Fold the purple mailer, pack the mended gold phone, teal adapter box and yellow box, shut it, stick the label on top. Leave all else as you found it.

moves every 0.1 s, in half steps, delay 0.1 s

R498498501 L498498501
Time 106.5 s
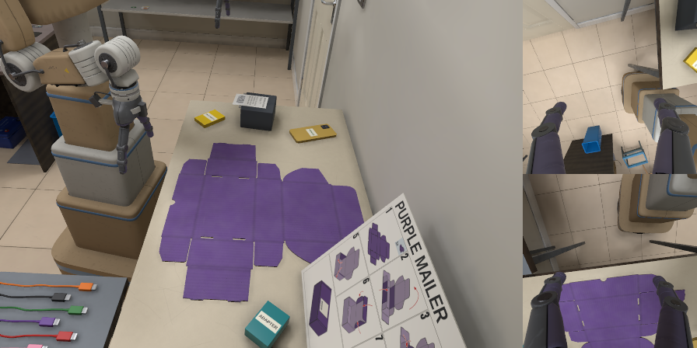C541 R431640427500600500520500598126t500426646i500574647e370601451 L471617605500600500480500402126t500575646i500426647e451513568

B501498501
B504491502
B507482505
B511472507
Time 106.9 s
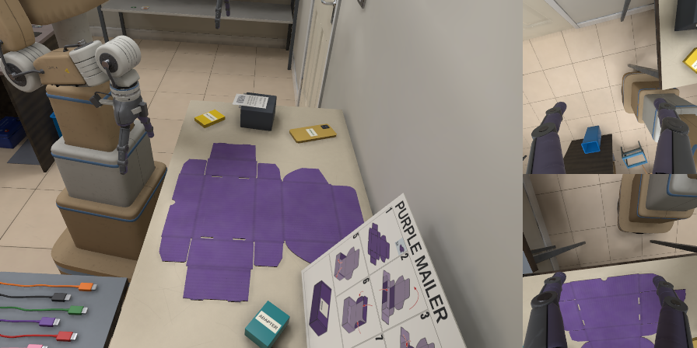C541 R432640426500600500520500598126t500426646i500574647e371601449 L471618604500600500480500402126t500575646i500426647e451513567

B515464509
B519455512
B521449513
B524443515
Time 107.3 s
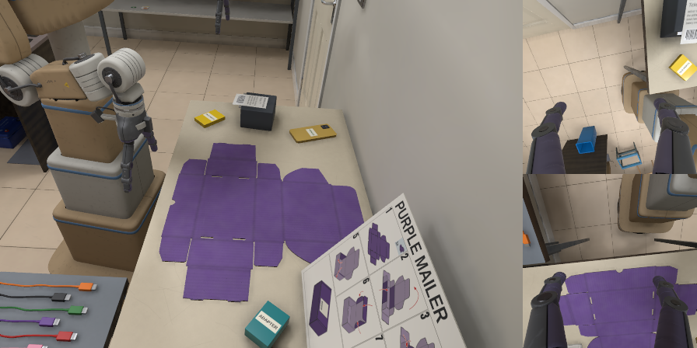C541 R438640413500600500517500598126t500426646i500574647e376601434 L472617592500600500483500402126t500575646i500426647e453513554

B526439516
B527435517
B527435517
B528433517
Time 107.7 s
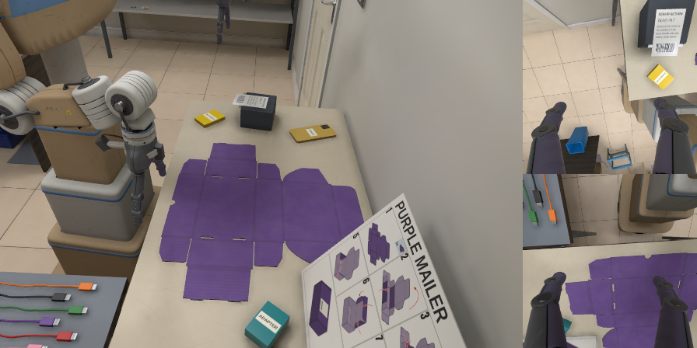C541 R450640387500600500512500599126t500426646i500574647e385601408 L475617567500600500488500401126t500575646i500426647e457513532

B528434517
L497496499 B526438516
B524443515
B522448514
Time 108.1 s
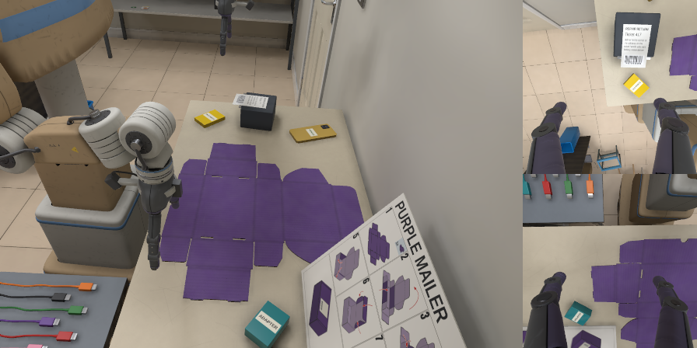C541 R462640362500600500507500600126t500426646i500574647e397601381 L479617544500600500493500400126t500575646i500426647e462513507

B519453512
B516461510
B512470508
B509479505
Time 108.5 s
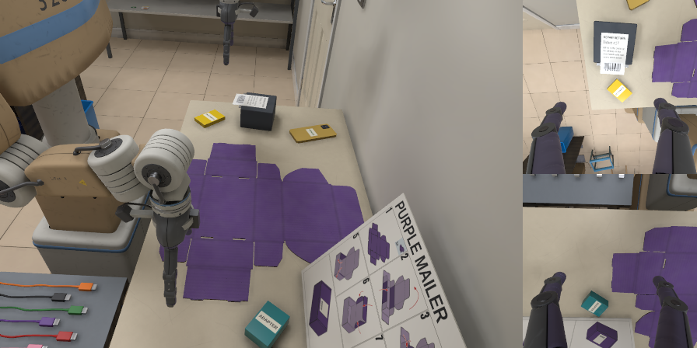C541 R471640346500600500504500600126t500426646i500574647e406601361 L482617528500600500496500400126t500575646i500426647e467513490

B505489503
hold
hold
hold
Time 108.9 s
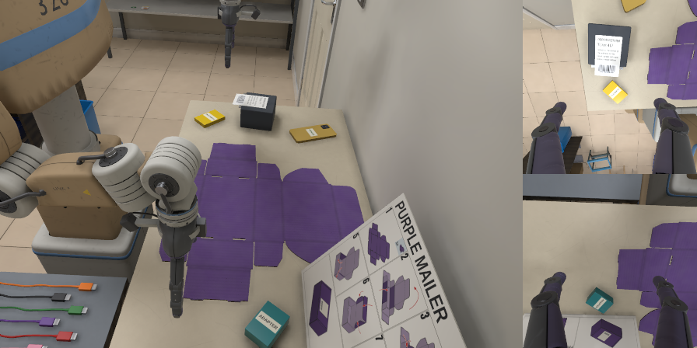C541 R473640343500600500503500600126t500426646i500574647e409601356 L482617525500600500497500400126t500575646i500426647e469513485

hold
hold
hold
hold
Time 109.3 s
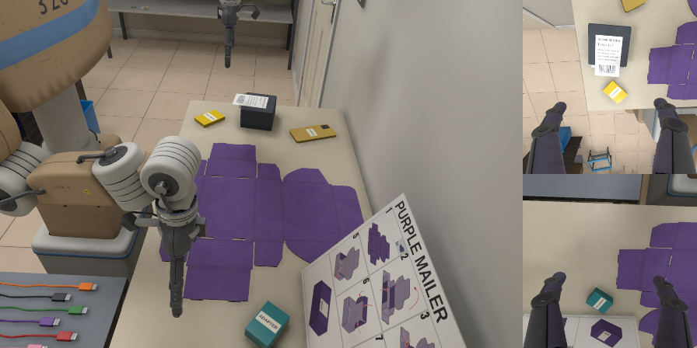C541 R473640343500600500503500600126t500426646i500574647e409601356 L482617525500600500497500400126t500575646i500426647e468513485

hold
hold
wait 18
L502500499499502498500
L508504498501504496500
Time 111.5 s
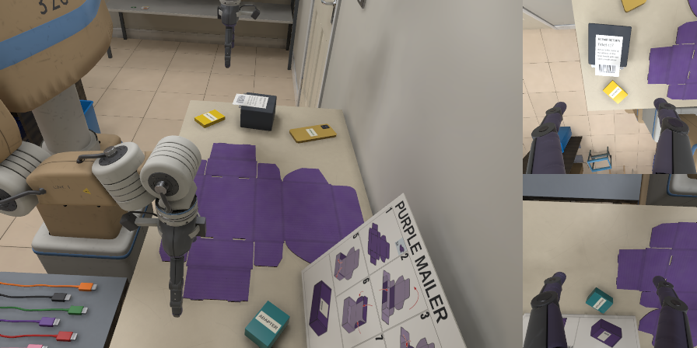C541 R473640343500600500503500600126t500426646i500574647e409601356 L482617525500600500497500400126t500575646i500426647e468513485

L514508498500508492500
L522512495498512488500
L530516495497514484500
L536520493498516482500
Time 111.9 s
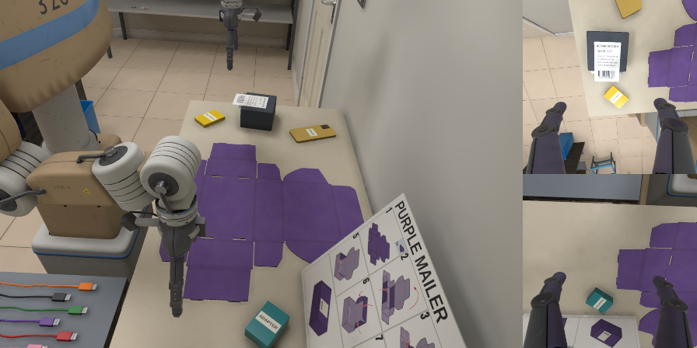C541 R473640343500600500503500600126t500426646i500574647e409601356 L486619525505600500491500400126t500575646i500426647e469514485

L539522492499520477500
L546524488500522473500
L552526486499524469500
L557524482497528465500
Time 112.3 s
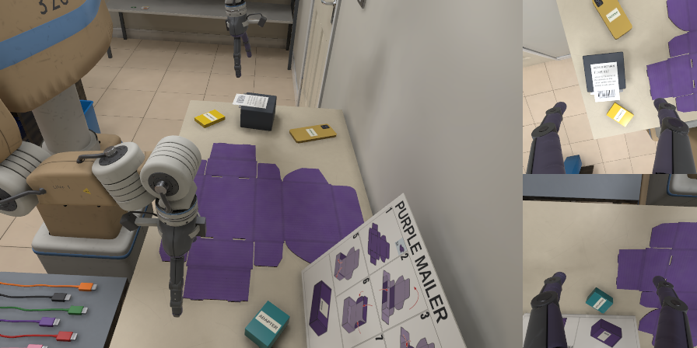C541 R473640343500600500503500600126t500426646i500574647e409601356 L495624523519598497478501403126t500575646i500426647e470519486

L560524479501530462500
L559522475501530458500e505550503
L560518471502532453500e500554506
L560514471503532451500e500556508
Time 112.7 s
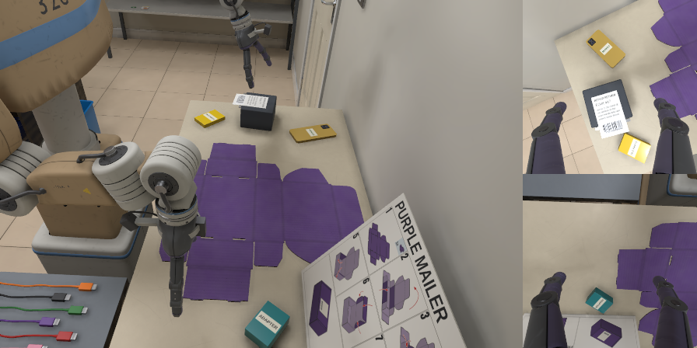C541 R473640343500600500503500600126t500426646i500574647e409601356 L508630518542590490459509409126t500575646i500426647e471527488

L557508467504530446500
L551500467505528442500
L544492467505526437500
L537482472509524434500
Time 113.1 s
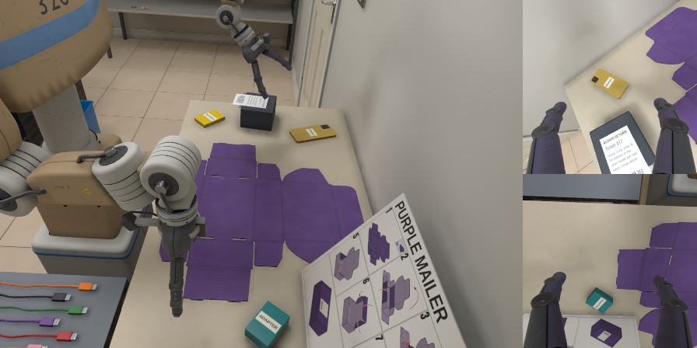C541 R473640343500600500503500600126t500426646i500574647e409601356 L521632511568570480447529420126t500575646i500426647e470539489

L528472476513520429500e486566517
L526458488520522423500
L534436487534534414500
L542418460549558409500e473568506
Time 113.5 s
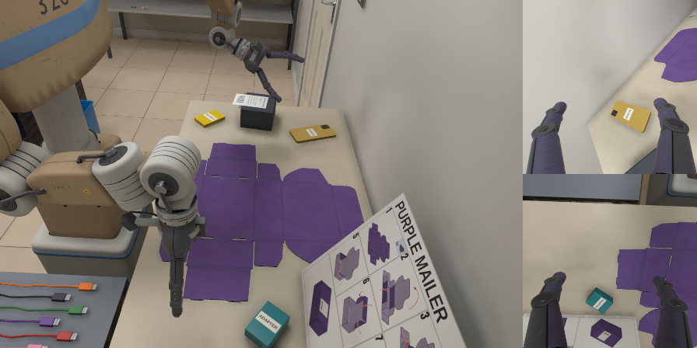C541 R473640343500600500503500600126t500426646i500574647e409601356 L530626507590534472457560433126t500575646i500426647e468552492

L531412406554584412500e473558500
L498426346550606419500e474552496
L445458312540616433500e472548496
L404502329537614457500e474544498
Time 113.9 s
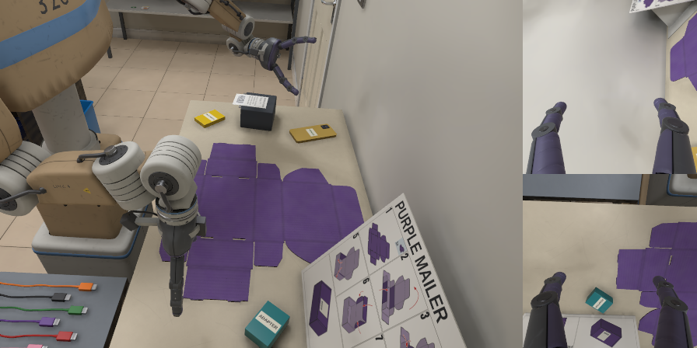C541 R473640343500600500503500600126t500426646i500574647e409601356 L535609488571499429481596479126t500575646i500426647e462564492

L402550397546590494500e477540505
L443588486563548526500e481530519
L489598558574508542500
L516590589578486541500
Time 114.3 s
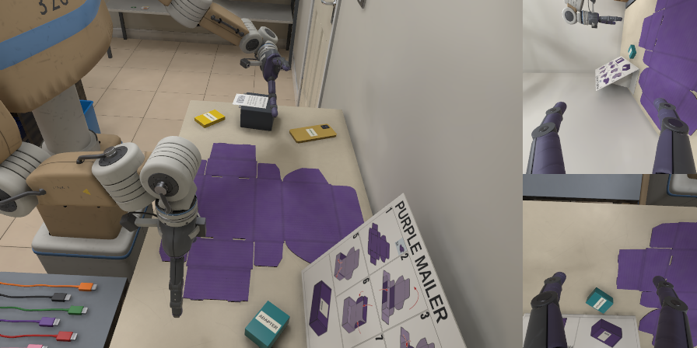C541 R473640343500600500503500600126t500426646i500574647e409601356 L518618466516523404487597521126t500574646i500426647e457572492

L528572594577476530500e488518521
L532552582571472520500e484520516
L536536566566470511500e483522514
L535522546557472501500e483520514
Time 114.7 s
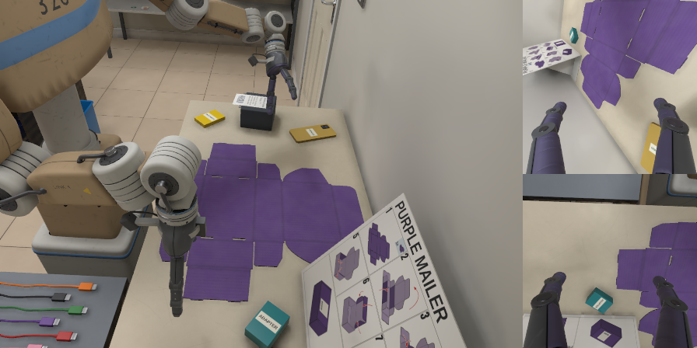C541 R473640343500600500503500600126t500426646i500574647e409601356 L523636485515572433460567563126t500574646i500426647e455576496

L531514520548476493500e481522512
L528510495538480488500e480520510
L525508473526484483500e478522511
L528496470516480472500e474526523
